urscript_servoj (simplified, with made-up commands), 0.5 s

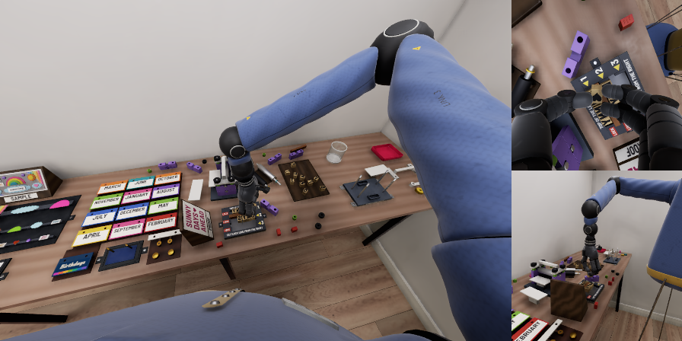R joints 102 2 -115 120 -70 -2 35, 514 96 94, 5 -12 -99, -99 15 -7, 12, tips 0 -18 158, 15 16 160, -15 17 160. Torso joints 808. Base. Camera 135 12 755, 66 12 -74, 18 -98 0
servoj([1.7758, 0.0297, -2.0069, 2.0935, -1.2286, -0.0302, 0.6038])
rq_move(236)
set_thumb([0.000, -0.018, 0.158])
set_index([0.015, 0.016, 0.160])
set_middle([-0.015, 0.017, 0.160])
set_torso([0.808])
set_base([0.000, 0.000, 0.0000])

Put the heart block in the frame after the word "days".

servoj([1.8034, -0.1291, -2.0203, 2.0554, -1.2004, 0.0124, 1.4362])
rq_move(255)
set_thumb([0.000, -0.015, 0.157])
set_index([0.015, 0.013, 0.159])
set_middle([-0.015, 0.015, 0.159])
set_base([0.000, 0.000, 0.0003])
